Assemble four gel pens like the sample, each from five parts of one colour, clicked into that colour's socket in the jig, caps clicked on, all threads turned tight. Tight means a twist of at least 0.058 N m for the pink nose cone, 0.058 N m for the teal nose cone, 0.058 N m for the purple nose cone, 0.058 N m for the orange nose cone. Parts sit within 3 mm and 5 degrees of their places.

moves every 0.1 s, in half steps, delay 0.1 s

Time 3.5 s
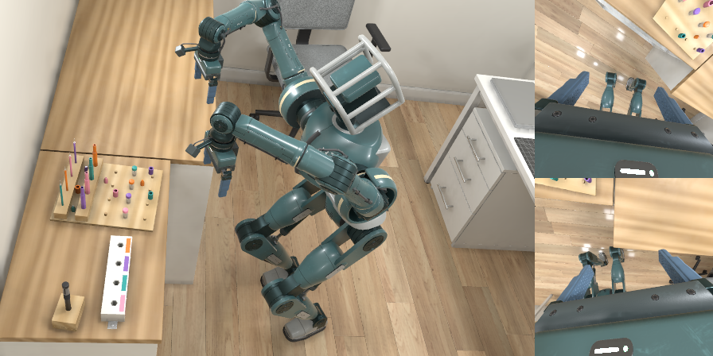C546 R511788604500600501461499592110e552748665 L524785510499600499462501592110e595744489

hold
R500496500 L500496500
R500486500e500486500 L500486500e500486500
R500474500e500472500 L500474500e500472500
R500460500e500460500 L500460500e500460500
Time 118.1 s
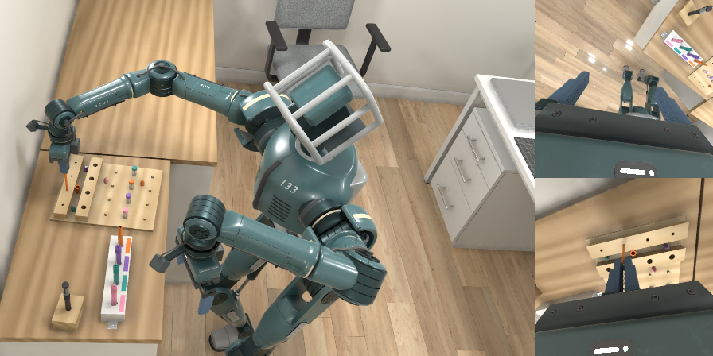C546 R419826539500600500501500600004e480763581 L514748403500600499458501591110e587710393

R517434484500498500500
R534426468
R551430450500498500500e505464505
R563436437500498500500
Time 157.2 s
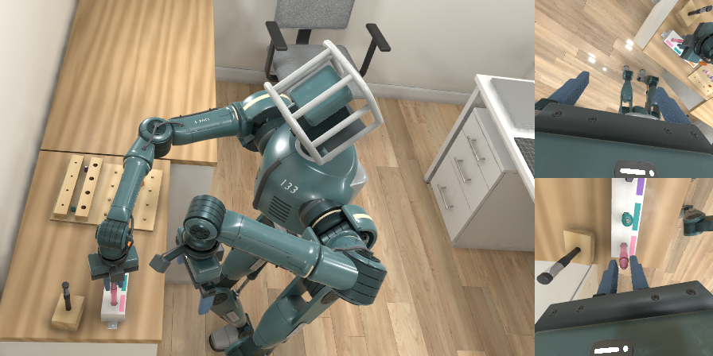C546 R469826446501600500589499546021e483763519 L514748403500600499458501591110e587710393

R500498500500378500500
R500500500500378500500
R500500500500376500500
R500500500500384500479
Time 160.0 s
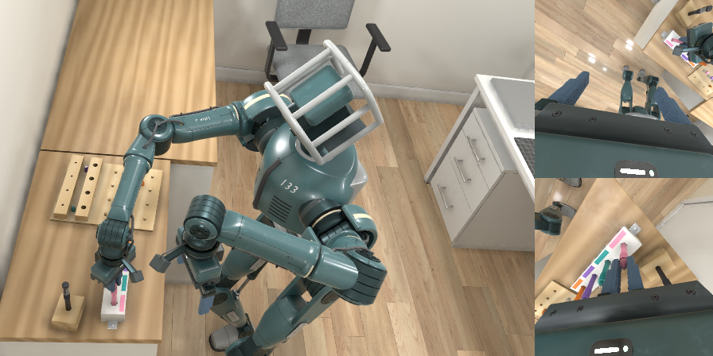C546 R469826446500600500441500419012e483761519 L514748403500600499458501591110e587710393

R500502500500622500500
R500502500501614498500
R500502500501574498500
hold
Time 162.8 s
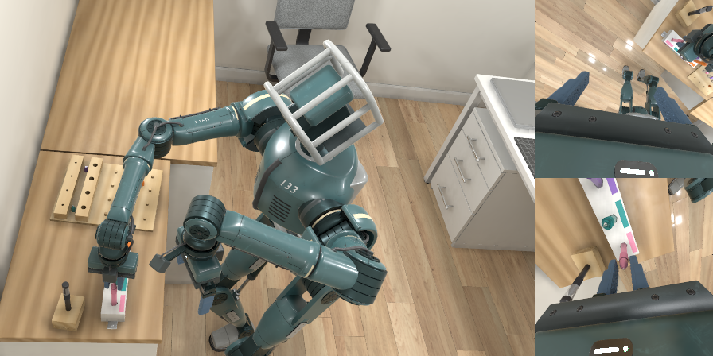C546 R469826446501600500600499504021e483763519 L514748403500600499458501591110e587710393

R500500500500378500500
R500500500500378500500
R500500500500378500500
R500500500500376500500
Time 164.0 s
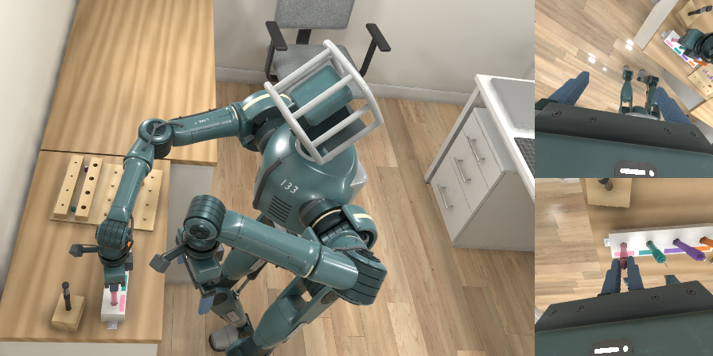C546 R469826446501600500481500598012e483764519 L514748403500600499458501591110e587710393

R500502500500616500500
R500504500500618500500e499490502
R500502500500618500500
R500502500500620500500
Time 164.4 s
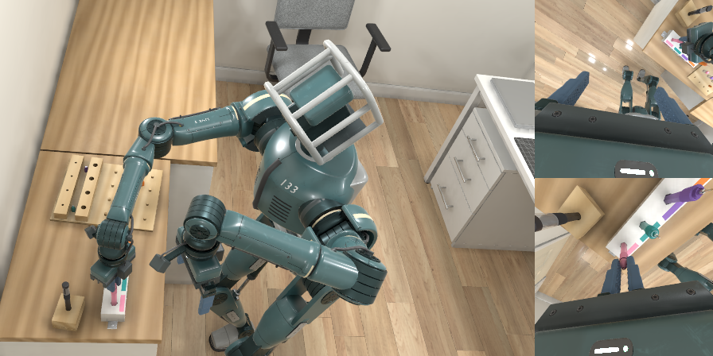C546 R469826446501600500559499581012e483763519 L514748403500600499458501591110e587710393

R500502500500622500500
R500502500500620500500
R500502500502620501500
R500502500502620501500
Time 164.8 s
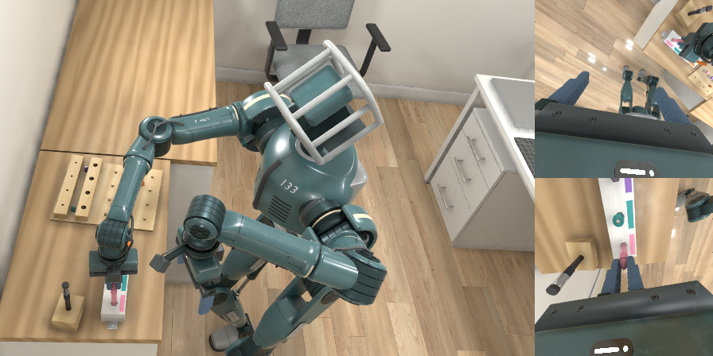C546 R469826446501600500600499507012e483762519 L514748403500600499458501591110e587710393

R500502500500618500500
R500502500500618500500
R500502500500620500500
R500502500502622501500
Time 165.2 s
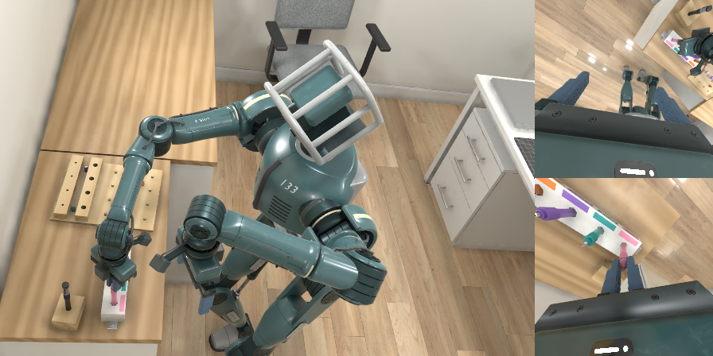C546 R469826446501600500570499429012e483762519 L514748403500600499458501591110e587710393

R500502500500620500500
R500502500500620500500
R499502502500622500500
R500502500500620500500
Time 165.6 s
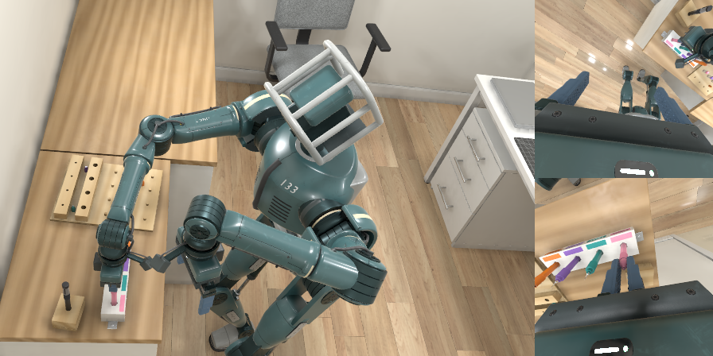C546 R469826446500600500491500400012e483761519 L514748403500600499458501591110e587710393

R500502500501620498500
R500502500501612498500
R500502500500574500500
hold
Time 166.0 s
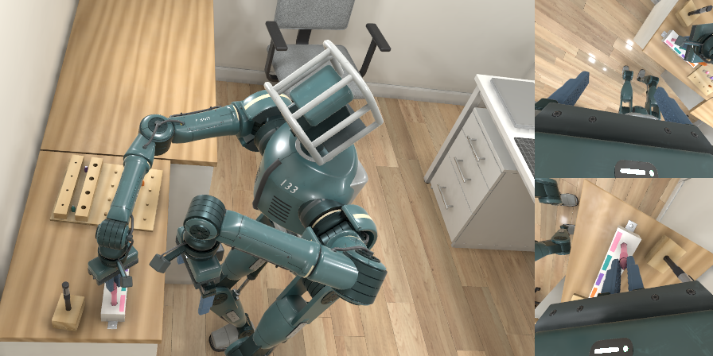C546 R469826446501600500422500438012e483760519 L514748403500600499458501591110e587710393

R500502500502506501500
hold
hold
R500502500500540500500
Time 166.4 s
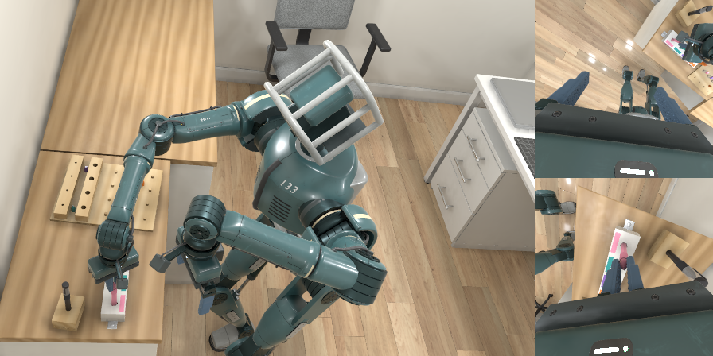C546 R469826446500600500418500442012e483760519 L514748403500600499458501591110e587710393

R500502500500578500500
R500502500500576500500
R500502500500554500500
R500502500500530500500
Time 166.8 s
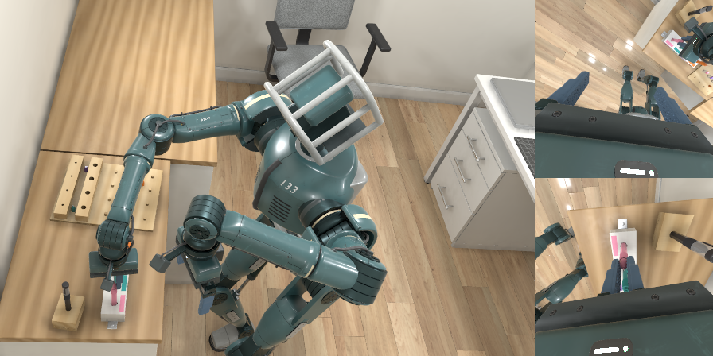C546 R469826446500600500402500482012e483760519 L514748403500600499458501591110e587710393

hold
R500502500500494500500
R500502500500484500500
R500502500500478500500
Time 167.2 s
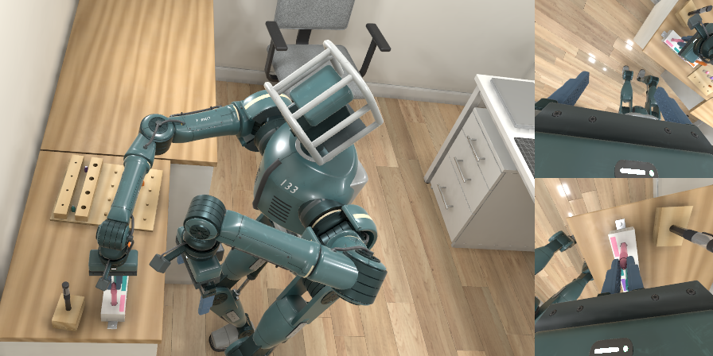C546 R469826446500600500401500488012e483760519 L514748403500600499458501591110e587710393

R500502500500480500500
R500502500500486500500
R500502500500494500518
hold
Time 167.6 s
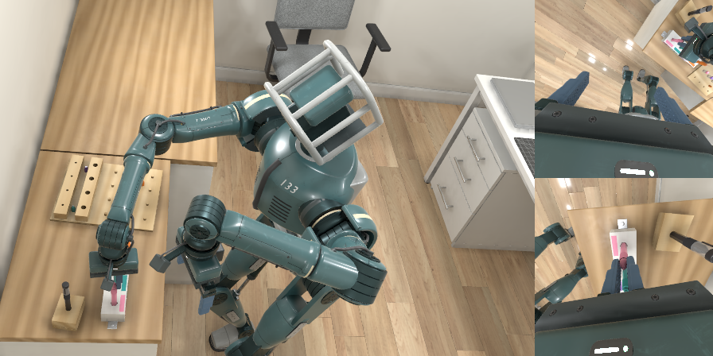C546 R469826446500600500403500477012e483760519 L514748403500600499458501591110e587710393

hold
hold
hold
hold
R500472500
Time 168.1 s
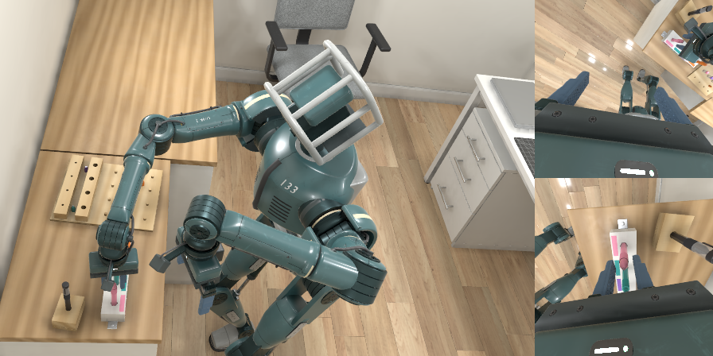C546 R469827446500600500403500477030e483760519 L514748403500600499458501591110e587710393

R498448501500494500500
R489442516500472500500
R482460536501442498500
R471478552501416498500
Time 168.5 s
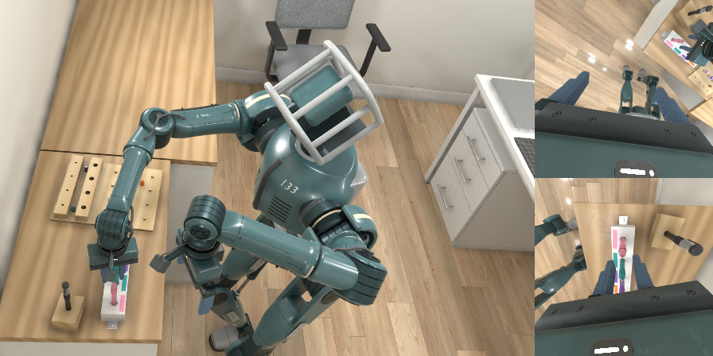C546 R468818448500600500405500468030e483756520 L514748403500600499458501591110e587710393

R466494563500398500500
R462504568500388500500
R462510568500386500500
R463514566500388500500
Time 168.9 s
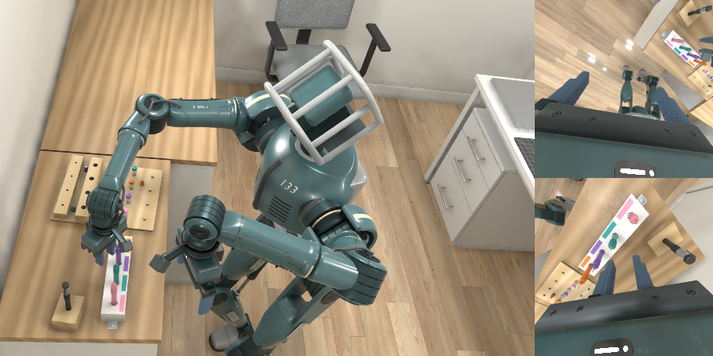C546 R460816462501600500456500410030e478755533 L514748403500600499458501591110e587710393

R465518567500388500500
R464520569500388500500
R462520568500386500500
R462522568500386500500e497506555
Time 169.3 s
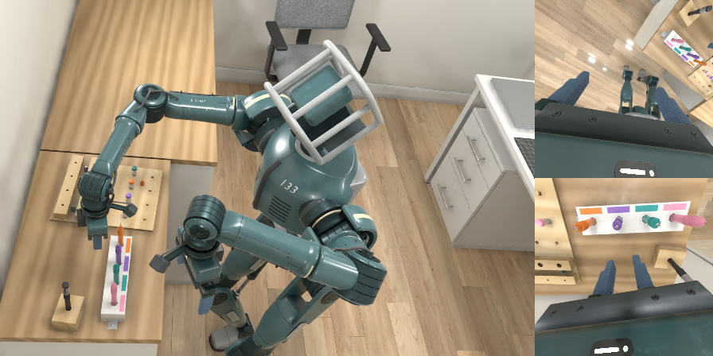C546 R453820476500600500535499406030e476758545 L514748403500600499458501591110e587710393

R465524567500388500500
R463524566500388500500
R464526569502388501500
R462528568500386500500
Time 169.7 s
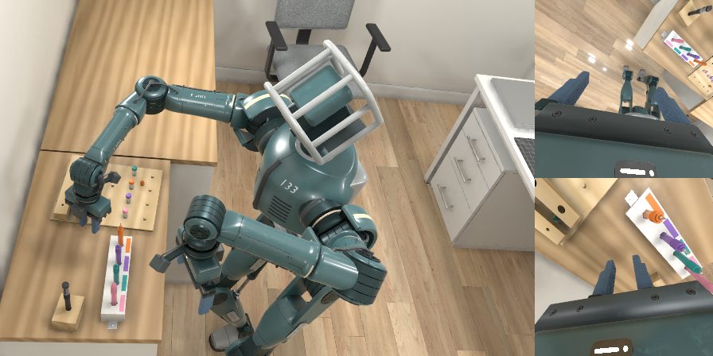C546 R445825490500600500592499461030e475760557 L514748403500600499458501591110e588710393

R464530569500386500500
R462532568500386500500
R463532566500388500500
R463534566500388500500
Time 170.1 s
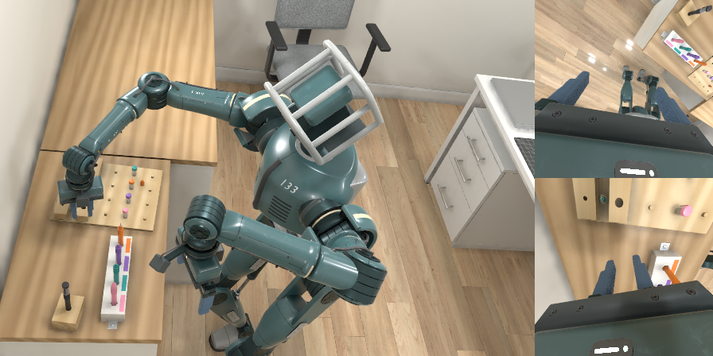C546 R437831505501600500591500541030e476764566 L514748403500600499458501591110e587710393

R464538569500386500500
R462544568500386500500
R466548563500394500500e504514516
R474544547499420502500
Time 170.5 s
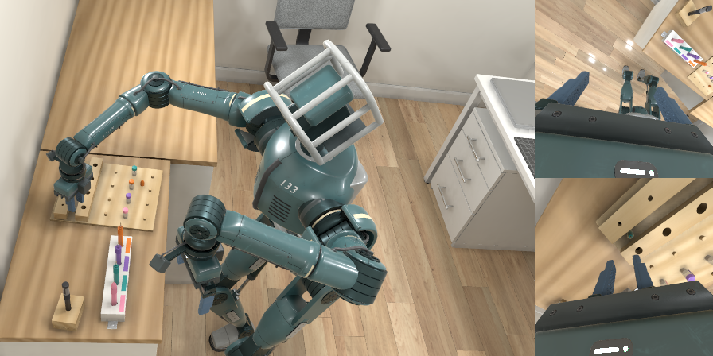C546 R429840519501600500533500594030e478768573 L514748403500600499458501591110e587710393

R486536529499450502500
R494522513502476501500
hold
R500500500
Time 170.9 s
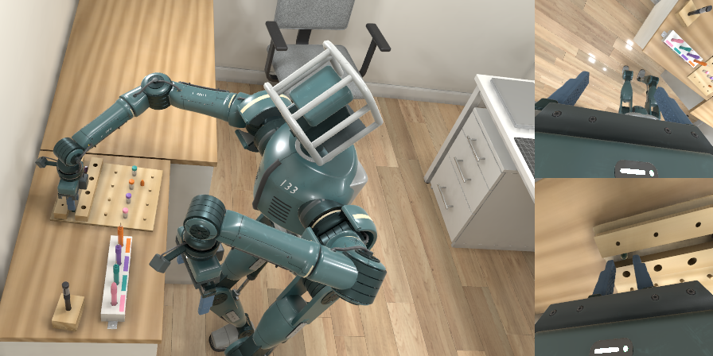C546 R427846524500600500501500600030e478770574 L514748403500600499458501591110e587711393

hold
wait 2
R498504499
R498510499
R500526500
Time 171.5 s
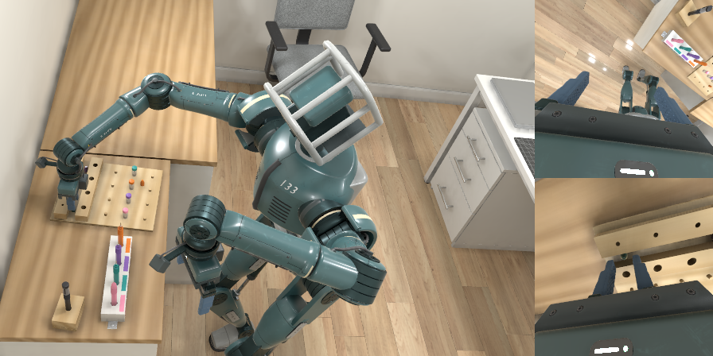C546 R426846525500600500502500600030e478770574 L514748403500600499458501591110e587711393

R499538502
R500532500
R500518500
R500506500
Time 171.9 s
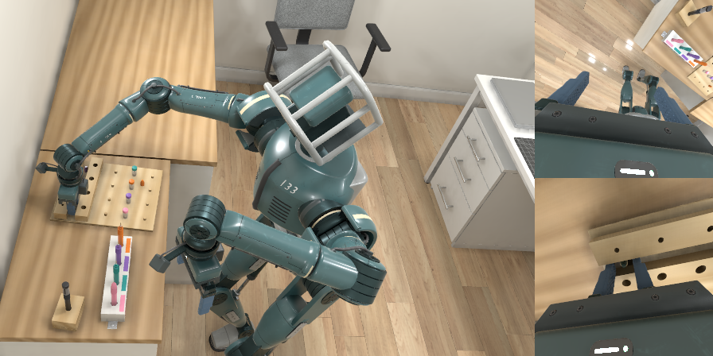C546 R426852525500600500502500600030e478773572 L514748403500600499458501591110e587711393

hold
hold
R500500500498500499470
hold
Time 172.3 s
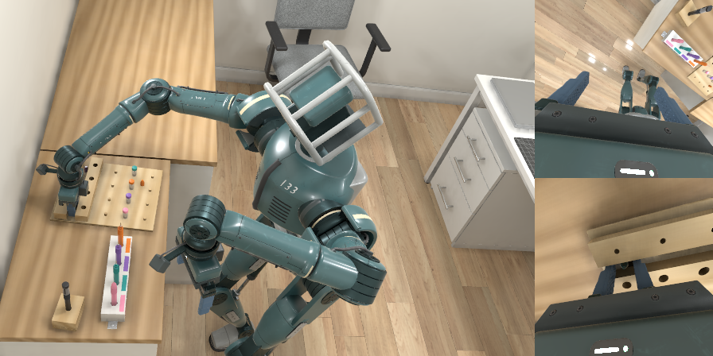C546 R426853525500600500502500600030e478774572 L514748403500600499458501591110e587711393

R499500502500500500500
hold
hold
hold
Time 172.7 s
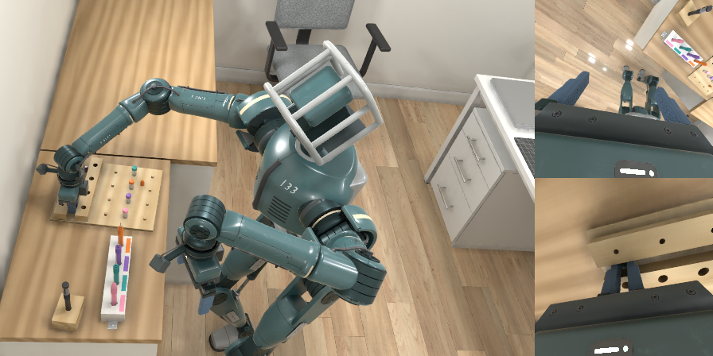C546 R426853525500600500502500600012e478774572 L514748403500600499458501591110e587711393

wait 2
R500490500
R500476500
R500460500
R503450497500498500500
R512436480500490500500
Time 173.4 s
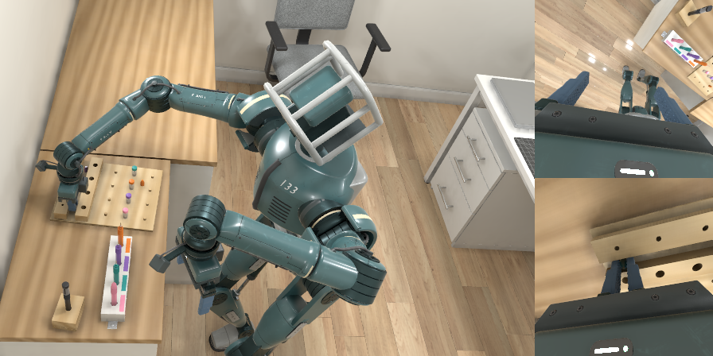C546 R426849525500600500502500600012e478772573 L514748403500600499458501591110e587711393

R525428461500478500500
R539430440500468500500
R548438426501460498500
R554446419501456498500
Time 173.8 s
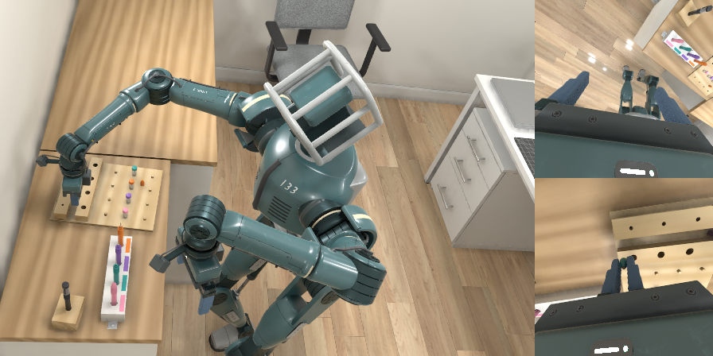C546 R431835517500600500487500599012e478766574 L514748403500600499458501591110e587711393

R557450414501454498500
R558454412500452500500
R558460412500452500500
R558464412500452500500e493480442
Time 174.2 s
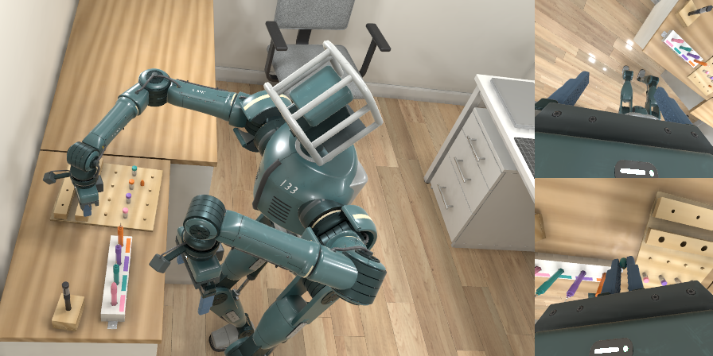C546 R443824500500600500455500589012e476761566 L514748403500600499458501591110e587711393

R558466410501450498500e495480434
R558470410500450500500e498482431
R560476411498450499500
R561484409498450499500
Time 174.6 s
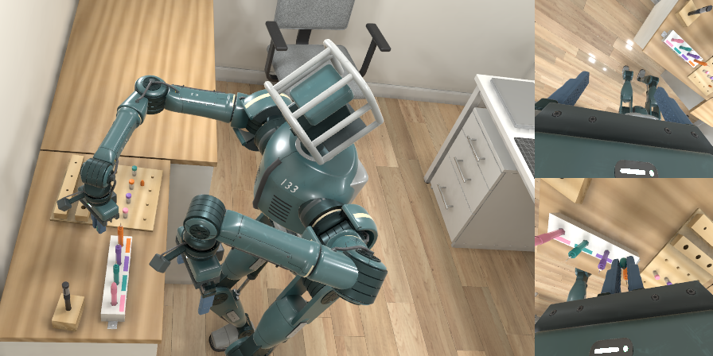C546 R455817481500600500426500568012e475757552 L514748403500600499458501591110e588710393

R555492414500454500500
R543506435500466500500
R525516461500478500500
R511514484
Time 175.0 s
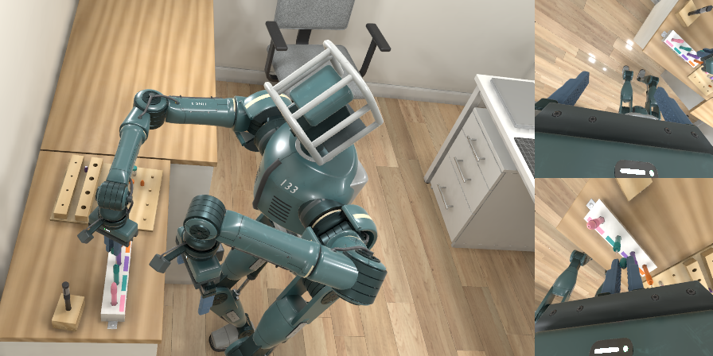C546 R467815464500600500409500541012e477757537 L514748403500600499458501591110e587710393

R504508495
R500502500498500499500
hold
R500502500500500500500
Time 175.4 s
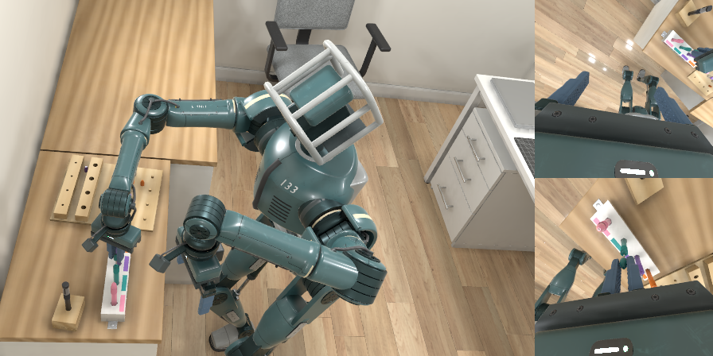C546 R468817462501600500407501537012e477758536 L514748403500600499458501591110e587710393

R499518502
R499534502
R499534504
R499524502
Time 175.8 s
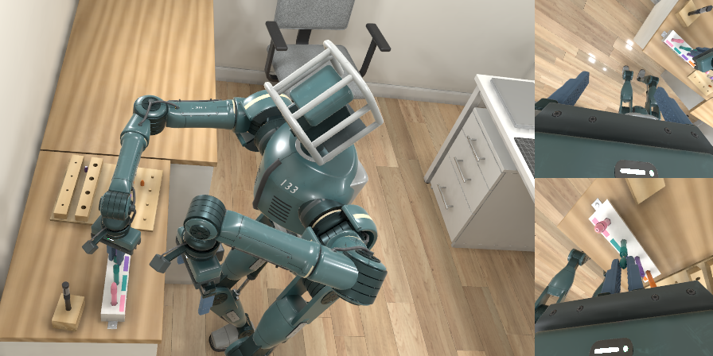C546 R468819462501600500407501537012e477760536 L514748403500600499458501591110e587710393

R500514500
R500510500
R500510500
R500510500
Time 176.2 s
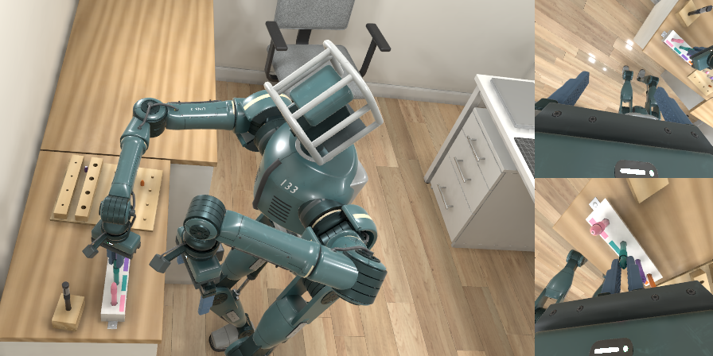C546 R468824462501600500407501537012e477762536 L514748403500600499458501591110e587710393

hold
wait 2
R502500501
R502492501
R500482500
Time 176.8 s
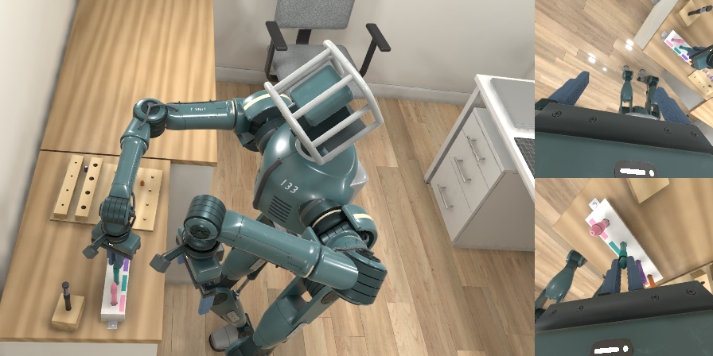C546 R468825462500600500407500537012e477762536 L514748403500600499458501591110e587710393

R499476502
R499484502
hold
hold
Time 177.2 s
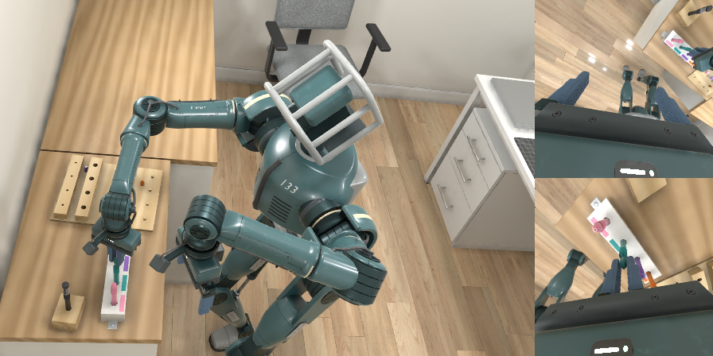C546 R468821462501600500407501537012e477760536 L514748403500600499458501591110e587710393

R501504498
R501508496
R501512498
R498514499
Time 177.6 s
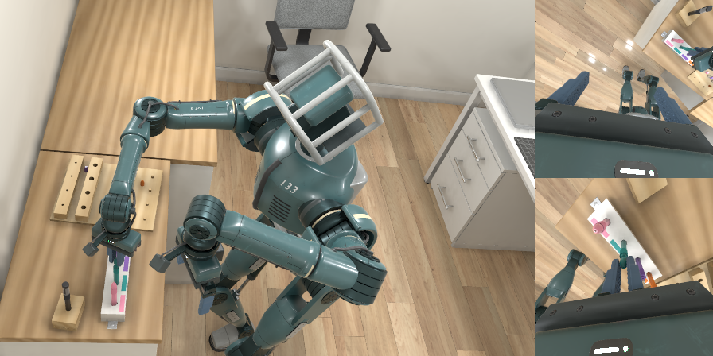C546 R468822462501600500407501537012e477761536 L514748403500600499458501591110e587710393

R500512500
R500510500
R500510500
R500510500
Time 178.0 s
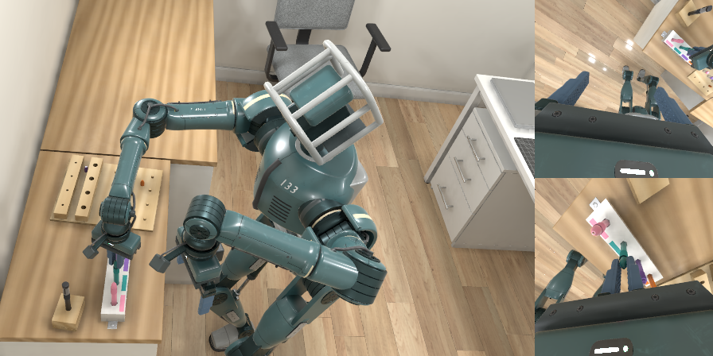C546 R468824462501600500407500537012e477762536 L514748403500600499458501591110e587710393

R500508500
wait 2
R500500500
R500492500
R500482500
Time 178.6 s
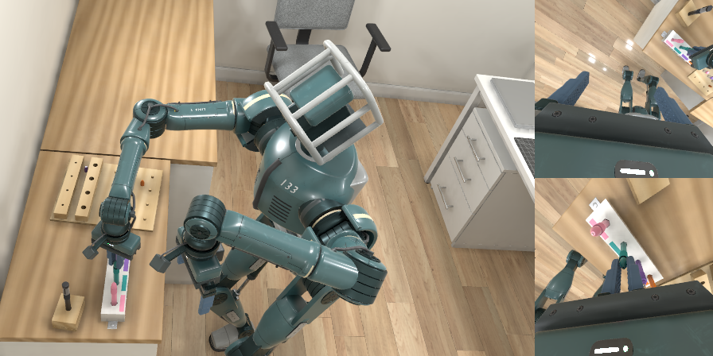C546 R468825462501600500407500537012e477762535 L514748403500600499458501591110e587710393

R501478502
R501486502
R500494500
hold
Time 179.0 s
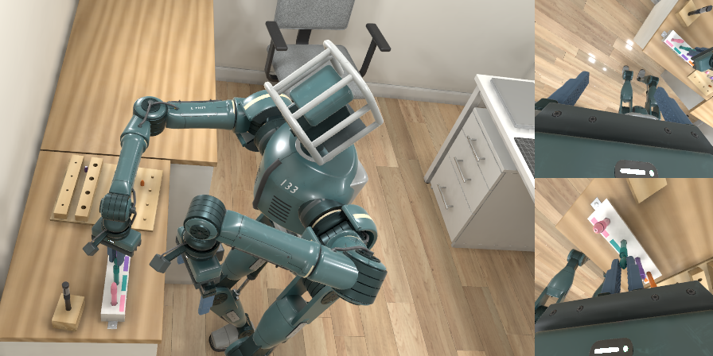C546 R468821462501600500407501537012e477761536 L514748403500600499458501591110e587710393

hold
R501504498
R501506498
R500512500
R500514500
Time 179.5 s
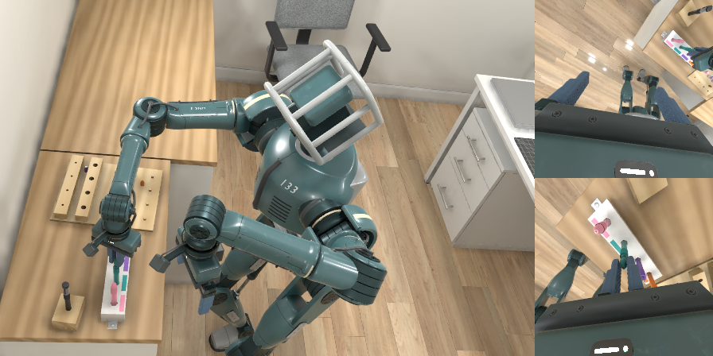C546 R468822462501600500407501537012e477761535 L514748403500600499458501591110e587710393

R500514500
R500510500
R500510500
R500510500
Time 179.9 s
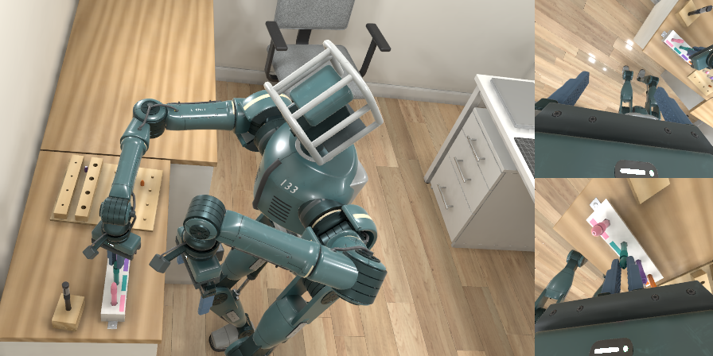C546 R468824462501600500407501537012e477762535 L514748403500600499458501591110e587710393

R500508500
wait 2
R500500500
R499490502
R500476500
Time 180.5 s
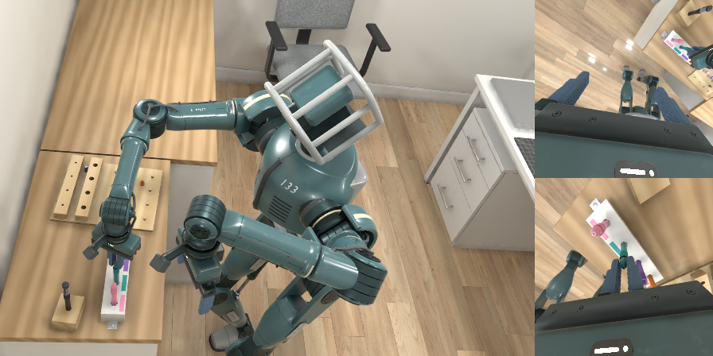C546 R468825462500600500407500537012e477762535 L514748403500600499458501591110e587710393

R500468500
R500470500
R500478500
R500488500
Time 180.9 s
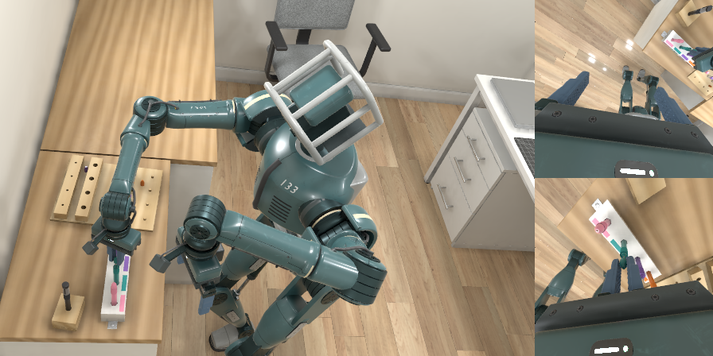C546 R468820462501600500407501537012e477760536 L514748403500600499458501591110e587710393

hold
hold
hold
R500516500
R500532500
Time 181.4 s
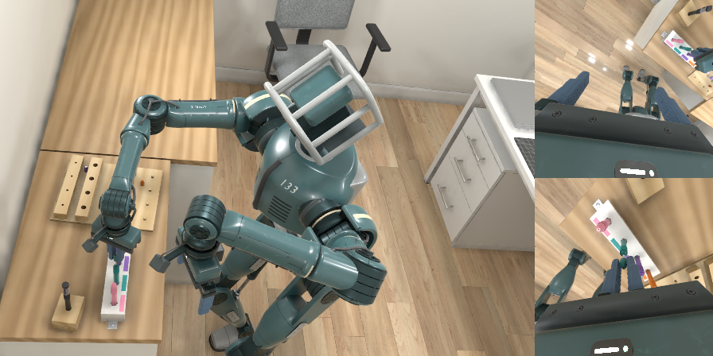C546 R468818462501600500407501537012e477759536 L514748403500600499458501591110e587710393

R500532500
R500522500
R500514500
R500510500
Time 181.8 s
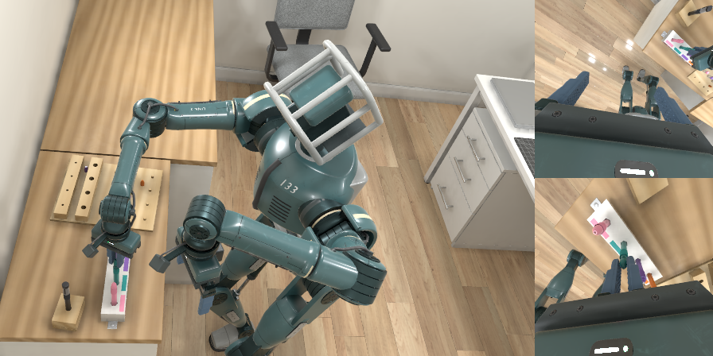C546 R468823462501600500407501537012e477762535 L514748403500600499458501591110e587710393

R500510500
R500510500
R499508502
hold
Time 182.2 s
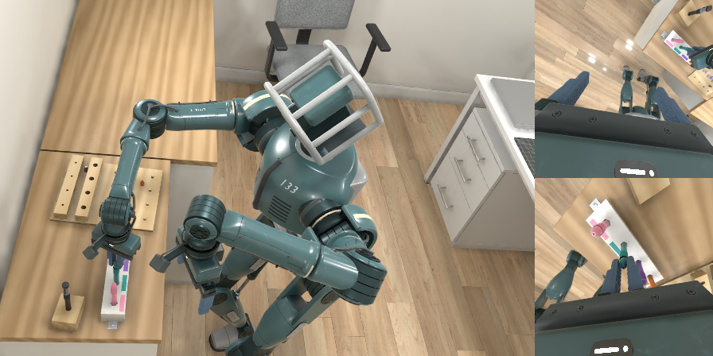C546 R468825462500600500407500537012e477763535 L514748403500600499458501591110e587710393

hold
R499500502
R499494502
R500484500
R502478501
